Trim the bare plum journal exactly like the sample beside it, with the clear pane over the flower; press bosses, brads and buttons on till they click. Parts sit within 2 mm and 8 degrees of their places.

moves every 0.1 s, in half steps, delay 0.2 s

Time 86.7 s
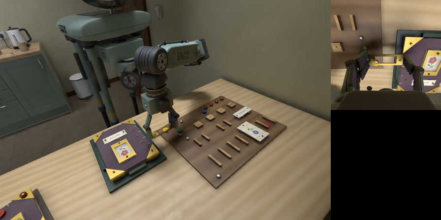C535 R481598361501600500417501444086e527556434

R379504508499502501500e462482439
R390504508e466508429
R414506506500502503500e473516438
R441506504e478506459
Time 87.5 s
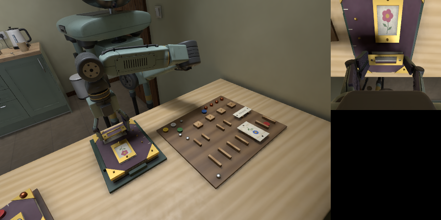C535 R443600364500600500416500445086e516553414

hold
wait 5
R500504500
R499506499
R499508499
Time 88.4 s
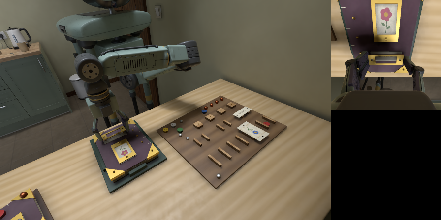C535 R443600363500600500416500445086e516554414

R500510500500498500500
R500510500
R501508499
R500508500
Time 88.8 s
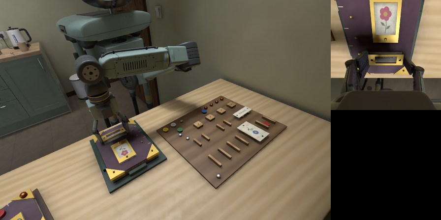C535 R442602363500600500417500445086e516554414

R500508500
R500508500
hold
hold
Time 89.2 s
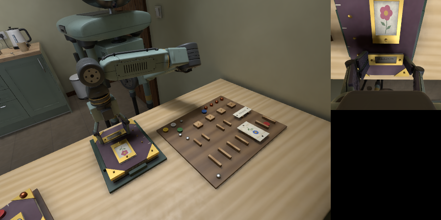C535 R443604363500600500417500445086e517555413

R500502500500500500510
R500502500500500500509
R500502500
hold
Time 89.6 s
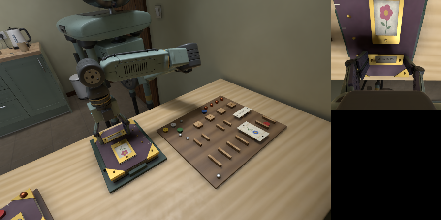C535 R443604363500600500417500445095e517555413

hold
hold
R500494500
R501484501
R509476505500504500500
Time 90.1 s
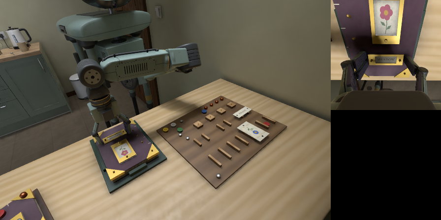C535 R443604363500600500417500445095e517555414

R524472512500510500460
R556472526500522500460
R589478543500536500460
R613488555500546500460e559528601
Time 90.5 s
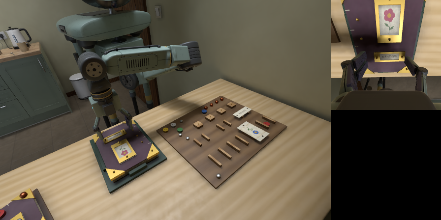C535 R451597367500600500411500455087e520556418

R627496561501552499460e555518625
R630498564501552499460e543506640
R633500563501554499461e527498651
R634500565501554499500e512492653
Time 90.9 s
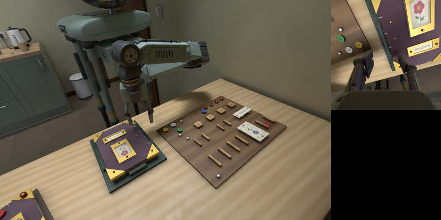C535 R474596378500600499401500486056e532561443

R634502565501554499500e500498641
R632504565501554499500e490502626
R630506564501554499500e480498614
R634510565501554499500e474498605
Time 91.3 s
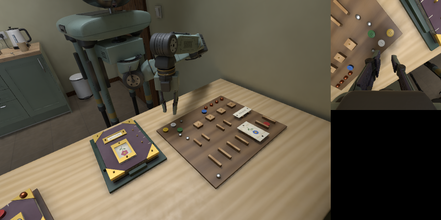C535 R506597394500600500405500530026e532561473

R632512562501554499500e476504585
R622516558501550499500e476500568
R609516551500544497500e483508550
R584514539500534497500e487504534
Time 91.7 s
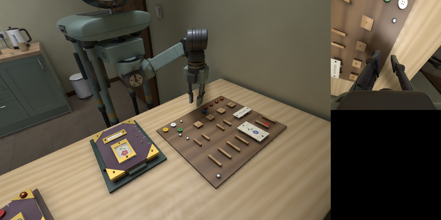C535 R529599405499600500420499560026e527562492

R557514527500522500500e488492521
R533510515501512499500e490488513
R514506505500506497500
R506504500
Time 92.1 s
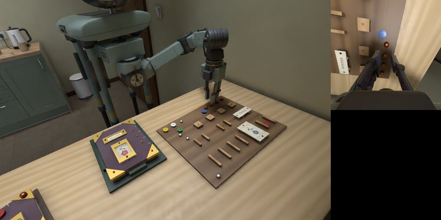C535 R543602412499600500433500574026e525562498

hold
hold
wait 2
R499508499
R499518499
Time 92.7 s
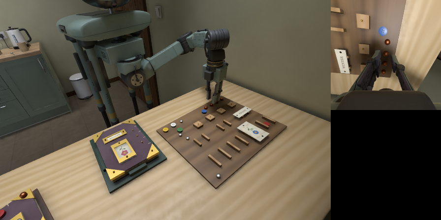C535 R543602412500600500433500574026e525562498

R499528499
R499530499
R500524500
R500514500
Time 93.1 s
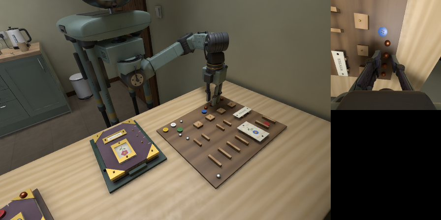C535 R543606412500600500433500575026e526565498

R500506500
R500502500
hold
R500500500500500500474
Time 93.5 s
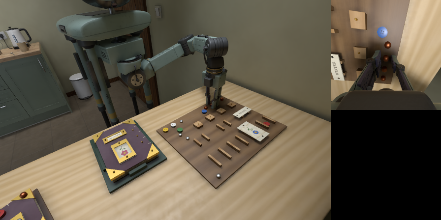C535 R543609412500600500433500574026e526566499

hold
hold
hold
hold
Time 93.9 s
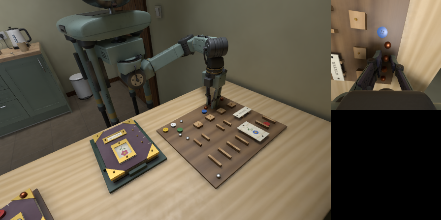C535 R543609412500600500433500574015e526566499

hold
hold
hold
hold
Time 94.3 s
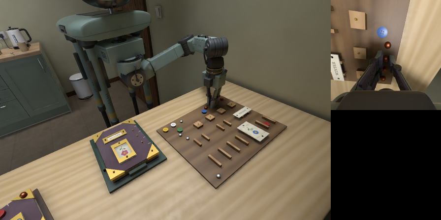C535 R543609412500600500433500574014e526566499

hold
R500490500e496488502
R496480499
R477466492
R453458485
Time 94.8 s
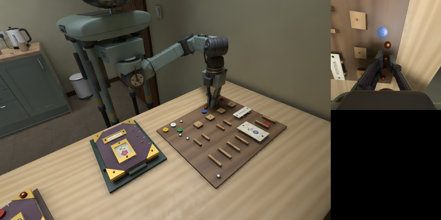C535 R543607412500600500433500574014e525564499

R419454475e494462480
R392460466e494456472
R377474460e498458462
R372486458e500460453
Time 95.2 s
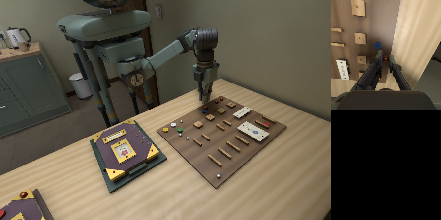C535 R527598407501600500433501574014e524557495

R370496456e516484437
R369500458e520492425
R367502456e523500406
R366500458e524508385
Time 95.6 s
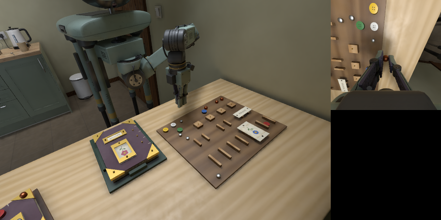C535 R500596398501600500433501574014e526551482

R366500458e515506371
R369502458e503502364
R379502459e493506363
R390502464e483506373
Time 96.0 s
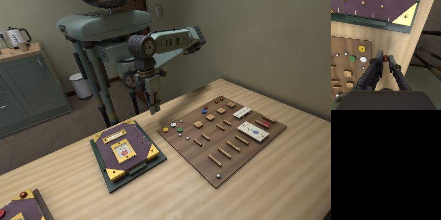C535 R468597388501600500433501574014e529551456

R416502472e478498407
R443502481e482502435
R469500489e492514456
R489500495e501522473
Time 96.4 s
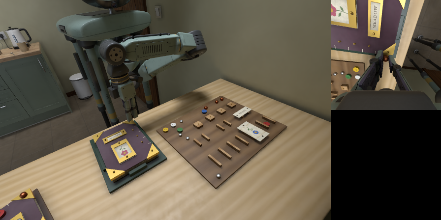C535 R452597383501600500433500574014e525551435

R497500497
hold
hold
hold
